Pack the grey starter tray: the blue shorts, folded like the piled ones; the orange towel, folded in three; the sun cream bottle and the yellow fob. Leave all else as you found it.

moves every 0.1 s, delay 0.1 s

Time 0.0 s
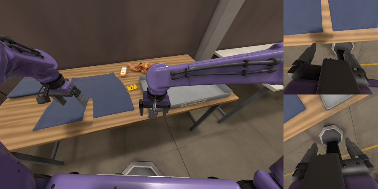C549 R510602305500600500600500497094e579517268 L413599318500600500600500497094e454509254

hold
B504500502
B515500506
B531500511
B545501516
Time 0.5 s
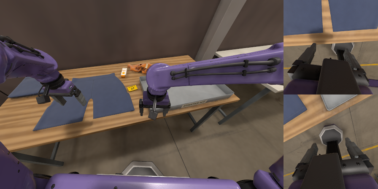C549 R510602306500600501600500497094e579517268 L413599319500600501600500497094e454509255

B556501521
L499502504 B562501523
B563501523
B559501523
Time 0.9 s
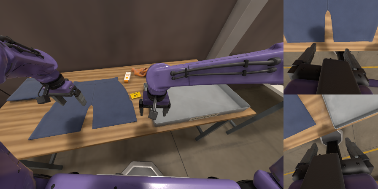C549 R510602305500600500600500497094e580517264 L413599318500600500600500497094e455509251

B552501520
B541501515
L501499498 B526500509
B511500504
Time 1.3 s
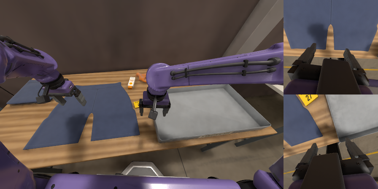C549 R510602305500600499600500497094e580517265 L413600318500600500600500497094e455509252

B503500505
B501500514
B503500524
L498502502 B505500535
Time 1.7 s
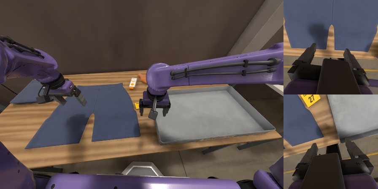C549 R510602305500600500600500497094e579517269 L413599318500600500600500497094e454509256

B508500543
R499500500 B509501552
B510501559
L499499499 B511501566
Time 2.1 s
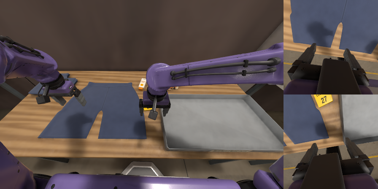C549 R510602305500600500600500497094e579517268 L413600318500600500600500497094e454509254

R499500500 B512501571
R499500501 L499500500 B513501577
B514501582
B515501585
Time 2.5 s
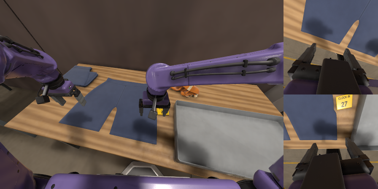C549 R510602305500600500600500497094e581517265 L412599318500600500600500497094e455509255

L499500499 B515501588
B515502589
B515502589
B515502587
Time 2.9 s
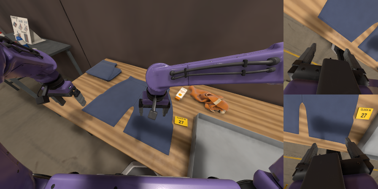C549 R510602305500600500600500497094e579517268 L412599318500600500600500497094e454509254

B514502585
B514502582
B513501578
B513501573
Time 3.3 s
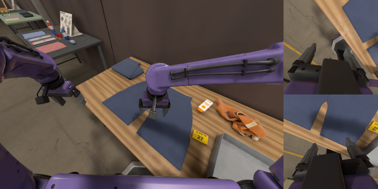C549 R510602305500600500600500497094e580517265 L412599318500600500600500497094e455509255

B511501568
L501500500 B510501561
B509501553
B508501545
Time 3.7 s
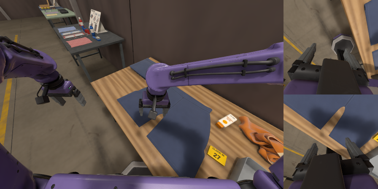C549 R510602305500600500600500497094e580517266 L412600318500600500600500497094e455509254

B506501536
R501500500 B504501527
L501499500 B503501518
hold
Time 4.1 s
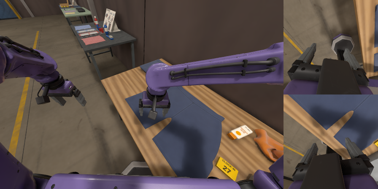C549 R510602305500600500600500497094e580517268 L413600318500600500600500497094e455509254

hold
R501500500 L501500501
L501500500
hold
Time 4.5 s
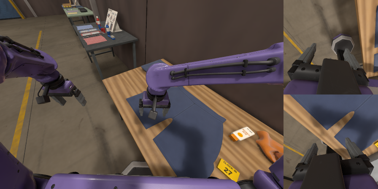C549 R510602305500600500600500497094e579517268 L413599318500600500600500497094e454509254

hold
R506501507500502500500 B500500500
R513503516501505499495
R522506529502510499500
R529508538503513498497
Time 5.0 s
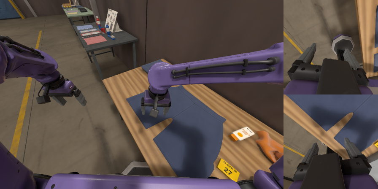C549 R512603308500600500600500494089e580517269 L413599318500600500600500497094e454509255

R534509544503515498500e508507507
R536509546503515498496e508509508
R537509546503516498500e507510510
R537509547504516498496
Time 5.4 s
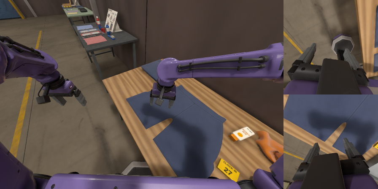C549 R523605322502600503598498478082e582519270 L413599318500600500600500497094e454509254

R537509547504516498500
R537509547504516498497
R536509546504516498500e500511514
R536509546504516498496
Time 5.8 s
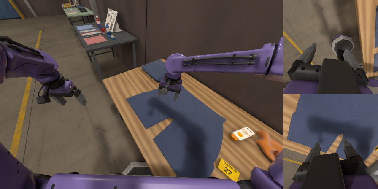C549 R535608337505600506592497460075e583522274 L413599318500600500600500497094e454509254

R537509547504516498500
R537509547504516498497
R537509547504516498500
R536509546504515498496e495519521
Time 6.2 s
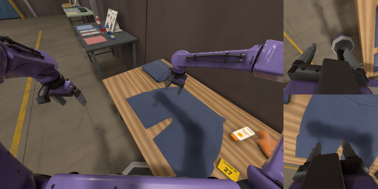C549 R546611350508599508584497446068e582527279 L413599318500600500600500497094e454509254

R536509546504515498500e495522522
R536509546504515498497e494524523
R536509547504516498500e491526524
R536508547504516498496e489530525
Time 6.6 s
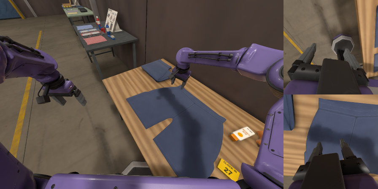C549 R559615367512599509572498431060e580533286 L413599318500600500600500497094e454509254

R536509547504516498500
R535509545504515498500
R530508539503513498500
R523506531503510499500
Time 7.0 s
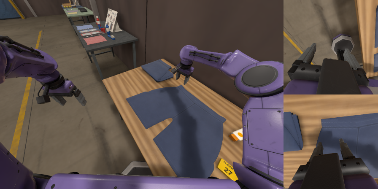C549 R571617382516598510558499419056e576544295 L413599318500600500600500497094e454509254

R514503519502506499500
hold
hold
hold
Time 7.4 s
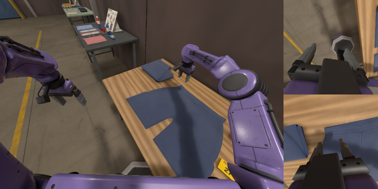C549 R576619388518598510553500415056e573554300 L413599318500600500600500497094e454509254

hold
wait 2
L503503501498502500500
L508509501494506501500e497501509
L515516502490511502500e494502515
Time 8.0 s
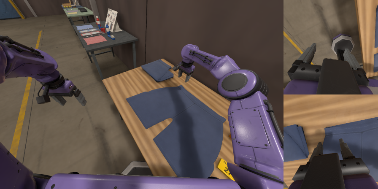C549 R576619389518598511553500415056e572553300 L413599318500600500600500497094e454509254

L522523503486516503500e491504521
L530529505482520503500e489507528
L537534505480525503500e487511534
L544538506479529503500e485514539
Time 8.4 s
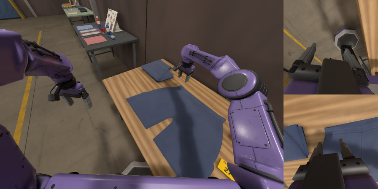C549 R576619389518598511553500415056e572553300 L419606319496599486598501481094e452510261

L551539507480533503500e483518541
L557539510482535502500e481522544
L563536513485536500500e480527545
L569532516489536498500e478531545
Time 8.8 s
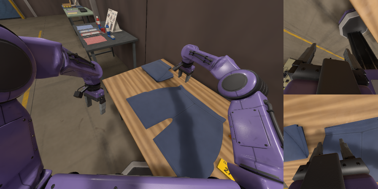C549 R576619389518598511553500415056e573553300 L432617321486594468588497453094e447516274

L573527520495534495500e477535543
L575519525500531492500e476538541
L574511530505525490500e475540537
L569502535509519488500e475541533
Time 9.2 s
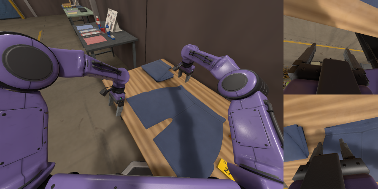C549 R576619389518598511553500415056e572553300 L458628327472590466558488420094e440527288

L561494540512512486500e475542529
L550487544514507485500e474541524
L537483547514501486500e475540520
L523482547514496487500e477537516
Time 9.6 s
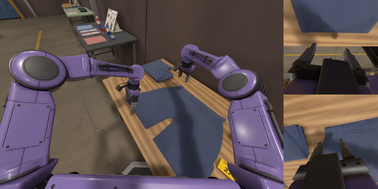C549 R576619389518598511553500415056e572553300 L479628339480596480541490409094e433541299

L511482545512493489500e479533512
L502484541511491490500e481528509
L496487536509491492500e483524506
L494491528507492494500e487519504
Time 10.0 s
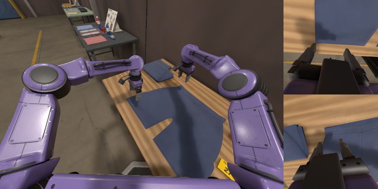C549 R576619389518598511553500415056e572553300 L485622354494600494545497411094e426552304

L494494520505494496500e492513503
R500500500 L496496511e495509502
Le498503501
hold
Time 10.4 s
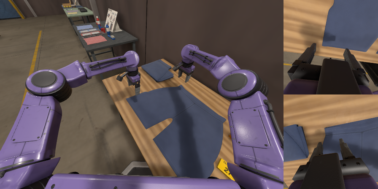C549 R576619389518598511553500415056e573553300 L484619362500600499552500414094e423557305

hold
hold
R500507499500500500497 L500508499500500500493
R500516499500500501500 L500517499500500500478
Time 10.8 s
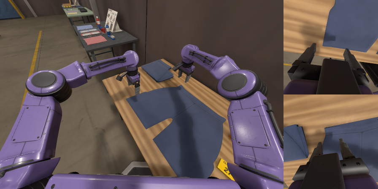C549 R576619389518598511553500415056e572554300 L483619363500600500552500415094e422558305

R501528498499500501497 L500530499
R501537498499500502497 L500539499500500500485
R501543498 L501545499e500523505
R501544498499500502500 L501546499500500500493
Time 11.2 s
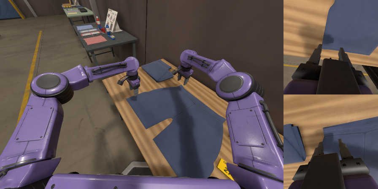C549 R576628388517598510553500415050e573556300 L483629362500600500552500415057e422561306

R501538498 L501540499
R500530498 L500531500
R500517499 L500519500
hold
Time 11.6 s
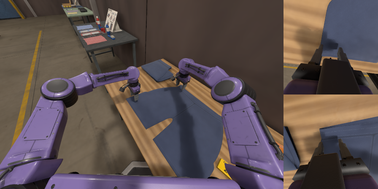C549 R576640387515598509553500415050e573562302 L483641362500600500552500415050e423567307

R500502500
hold
hold
hold
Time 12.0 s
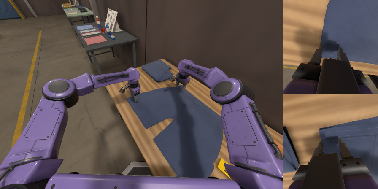C549 R577641388515598509553500415050e573563302 L484643362500600500552500415050e423568307

R500503500 L499502500
R500506500 L499506499
R500511500 L498511499
R500515500 L498514499
R501515500 L498513500
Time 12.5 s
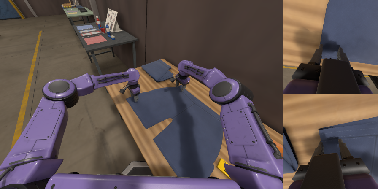C549 R577643388515598509553500415050e573564303 L483644362500600500552500415050e423569307

R501513500 L499511500
hold
R500503500
R500501500500500500497
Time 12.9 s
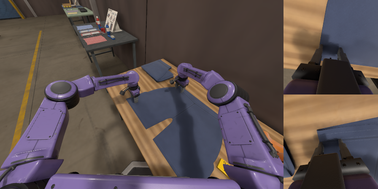C549 R577647388515598509553500415050e572567303 L483648362500600500552500415050e423570307

R500501500500500500496
hold
R500501500500500500503
hold
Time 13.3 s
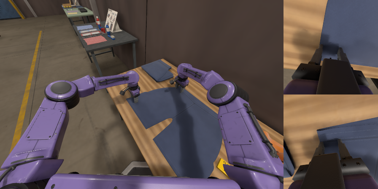C549 R577648388515598509553500415047e572567303 L483648362500600500552500415050e423571308

hold
hold
R500501500500500500493 L500502498500500500492
R501501498500500500490 L501501497500500500490
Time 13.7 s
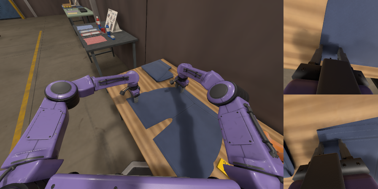C549 R577648388515598509553500415050e572567303 L483648362500600500552500415050e423571308

R502501497500500500490 L502501496500500500490
R503501496500500500490 L502501496500500500490
R503501496 L502502496500500500490
R503501497500500500490e507498498 L502502496500500500490e499502501
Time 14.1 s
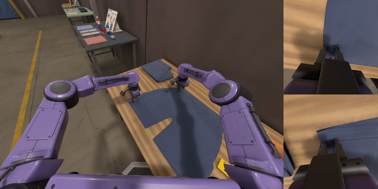C549 R577648387515598509553500415030e573566303 L484648361500600500552500415025e423570307

R503501497 L502502496e500503501
R503501497500501500492 L502502496500500501492e499503500
R503501496 L502501496
R503501496500500500494 L502502496500500500493
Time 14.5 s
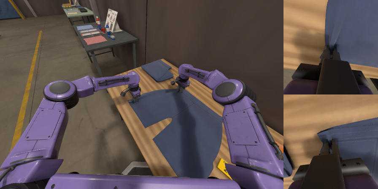C549 R578648386515598509552500415012e575564302 L484648360500600501552500415013e423570307

R503501496500500500494 L502502496499500500493
R504501496 L502502496499500500495
L502502496499500500495
L501502497500500500495
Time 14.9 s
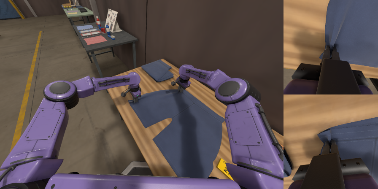C549 R579648384515598510552501415008e577563301 L485648359500600500552500415010e423571307

hold
hold
hold
R501498499 L500495499
R501493498 L501487497
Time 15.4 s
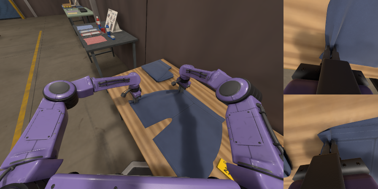C549 R579648384515598510552500415008e577562301 L485648358500600500552500415009e422570307

R502487497501500499500 L503475495
R503481495 L505465492
R503477493501500499500 L506459489e497479496
R504476492501500499500 L508458487e498480496
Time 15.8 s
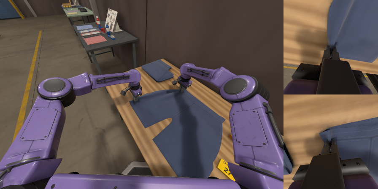C549 R579645383515598510552501415008e578559300 L486642357500600500552500415009e421566306

R505476491502500499500 L509460485
R506477490503500499500 L510461484
R507477489503500499500 L511462482
R507478487503500499500 L512463479
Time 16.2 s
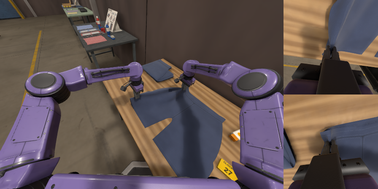C549 R581636380516598513552502415008e581551296 L489627352500600500552500415009e421559305

R509479486503500499500 L514464477
R509480485503500500500 L515467475e502480493
R511482483503500500500 L516469473e504482494
R511483482504500500500e517480478 L517471472
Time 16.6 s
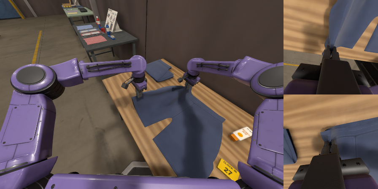C549 R583630376517597516552505415008e584542291 L493616345500600501552500415009e421551302

R511485481504500500500 L518473470
R512485481505501501500 L519474469
R513487480505501501500 L520476468
R513488480505501501500 L520478468
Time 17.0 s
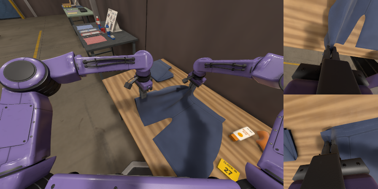C549 R587624369517596522552510415008e590536283 L499606334500600501552500415009e423545300

R513490479504500501500 L521482467e511485494
R514491478504500501500 L521485465e511487494
R514494477505500501500 L522489464e512488495
R515497476506500501500 L522493463e514488494
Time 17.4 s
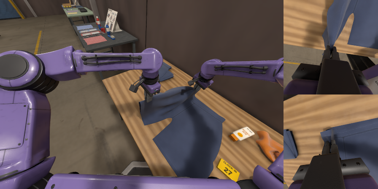C549 R592620362515595527552515416008e595530275 L506600323500600500552500415009e426539297

R515498476507501501500 L523496463e516489494
R515499476507501502500 L523498462e517490494
R515500476507501502500 L523499463e518490494
R515502475507500502500e518497469 L523499462e519491494
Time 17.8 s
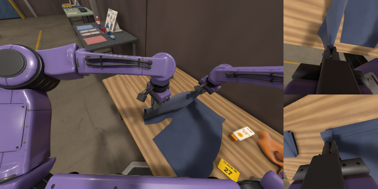C549 R597620355514593534551523417008e600527265 L514598311500600501552501415009e431535295

R515503475507500502500 L523499462
R514504476507500502500 L522499463
R512504479506501502500 L519500468
R509504484504501502500 L515500476
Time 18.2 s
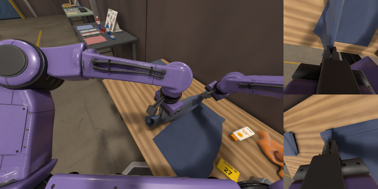C549 R601620347512590541550530419008e605526254 L520598300500600500552500415009e438532293

R506503490 L509499486
R503502495501500500500 L504500493
hold
R500500500
